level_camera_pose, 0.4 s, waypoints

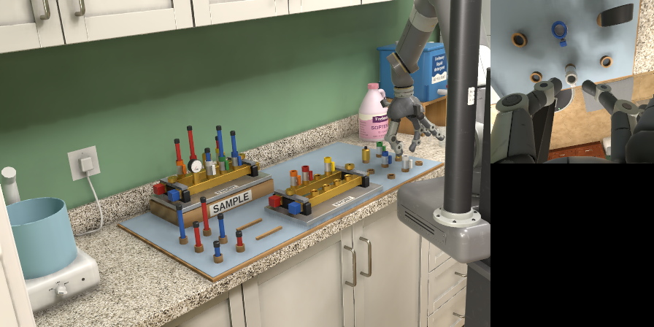R 482 527 1632, 5 100 2, 90 -6 43, 31, tips 0 -29 176, 30 124 157, 0 26 178, -30 122 159. Camera 1502, -3 31 95, 100 9 0
R621632658505600502590494543031t500500500i500500500m500500500r500500500

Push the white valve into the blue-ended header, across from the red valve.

R620638658505600502590494543031i500500501r500503497
